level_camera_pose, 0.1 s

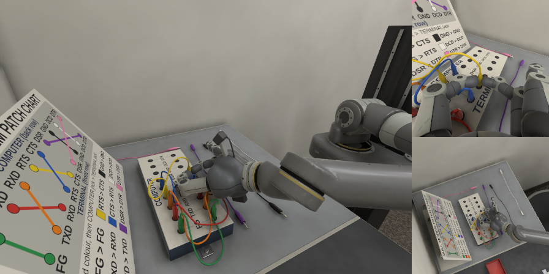R -39 329 434, -74 37 56, 60 -2 80, 3, tips 0 -15 158, 30 108 170, 0 11 160, -30 102 173. Base. Camera 1213, 1 46 89, 100 -1 0
R490582358426537556560498580003t500500500i500500500m500500500r500500500 B500500500

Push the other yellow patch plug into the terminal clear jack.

R490584358426537556560497580000t500519488i500503497m500473481r500499500
